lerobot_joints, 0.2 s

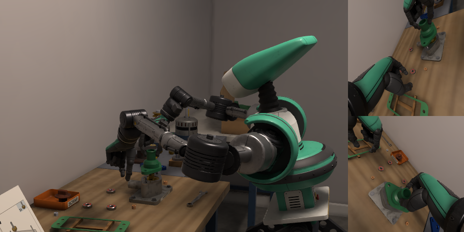R joints 105 34 -75 117 -113 86 -119, 487 5 156, -1 1 -100, 94 34 -1, 14, tips 16 27 124, 15 67 125, 7 45 62, -10 43 56, -22 42 51. L joints 130 76 -105 119 102 -59 -3, 493 216 136, 1 0 -100, -71 70 0, 15, tips 15 -26 124, 15 -68 126, 6 -44 74, -10 -40 66, -21 -39 59. Torso joints 164. Base. Camera -102 1554 575, 31 -94 -17, -95 -31 1
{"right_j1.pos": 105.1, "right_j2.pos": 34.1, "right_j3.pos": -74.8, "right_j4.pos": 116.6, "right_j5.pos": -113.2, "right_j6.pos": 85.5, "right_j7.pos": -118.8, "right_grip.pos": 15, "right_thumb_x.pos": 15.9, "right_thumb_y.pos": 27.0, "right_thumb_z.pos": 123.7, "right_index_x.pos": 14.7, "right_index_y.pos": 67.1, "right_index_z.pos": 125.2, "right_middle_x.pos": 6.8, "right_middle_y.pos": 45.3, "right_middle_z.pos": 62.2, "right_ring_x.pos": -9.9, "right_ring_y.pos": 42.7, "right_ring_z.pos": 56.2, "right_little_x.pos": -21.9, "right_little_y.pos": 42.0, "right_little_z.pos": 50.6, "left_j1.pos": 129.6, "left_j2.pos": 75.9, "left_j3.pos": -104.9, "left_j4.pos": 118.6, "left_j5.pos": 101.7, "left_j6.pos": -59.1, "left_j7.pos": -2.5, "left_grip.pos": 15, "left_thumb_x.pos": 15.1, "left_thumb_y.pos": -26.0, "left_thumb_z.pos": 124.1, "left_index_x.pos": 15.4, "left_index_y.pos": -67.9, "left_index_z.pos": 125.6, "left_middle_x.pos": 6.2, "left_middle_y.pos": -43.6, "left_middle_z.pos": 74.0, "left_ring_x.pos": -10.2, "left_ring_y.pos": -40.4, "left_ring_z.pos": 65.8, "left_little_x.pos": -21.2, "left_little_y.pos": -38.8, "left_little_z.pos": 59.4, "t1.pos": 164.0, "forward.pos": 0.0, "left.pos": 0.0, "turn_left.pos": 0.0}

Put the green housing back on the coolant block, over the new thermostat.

{"right_j1.pos": 104.8, "right_j2.pos": 34.2, "right_j3.pos": -75.0, "right_j4.pos": 116.8, "right_j5.pos": -113.7, "right_j6.pos": 85.2, "right_j7.pos": -118.5, "right_grip.pos": 0, "right_thumb_x.pos": 17.2, "right_thumb_y.pos": 46.1, "right_thumb_z.pos": 117.7, "right_index_x.pos": 18.1, "right_index_y.pos": 49.0, "right_index_z.pos": 119.4, "right_middle_x.pos": 6.8, "right_middle_y.pos": 44.4, "right_middle_z.pos": 62.8, "right_ring_x.pos": -10.0, "right_ring_y.pos": 42.9, "right_ring_z.pos": 56.1, "right_little_x.pos": -21.6, "right_little_y.pos": 42.1, "right_little_z.pos": 50.5, "left_j1.pos": 129.5, "left_j2.pos": 76.0, "left_j3.pos": -104.9, "left_j4.pos": 118.6, "left_j5.pos": 101.8, "left_j6.pos": -59.1, "left_j7.pos": -2.6, "left_grip.pos": 15, "left_thumb_x.pos": 15.3, "left_thumb_y.pos": -25.9, "left_thumb_z.pos": 124.0, "left_index_x.pos": 15.3, "left_index_y.pos": -66.7, "left_index_z.pos": 125.0, "left_middle_x.pos": 6.0, "left_middle_y.pos": -43.1, "left_middle_z.pos": 74.2, "left_ring_x.pos": -10.4, "left_ring_y.pos": -40.5, "left_ring_z.pos": 65.8, "left_little_x.pos": -20.9, "left_little_y.pos": -39.0, "left_little_z.pos": 59.9, "t1.pos": 164.1, "forward.pos": 0.0, "left.pos": -0.1, "turn_left.pos": 0.0}
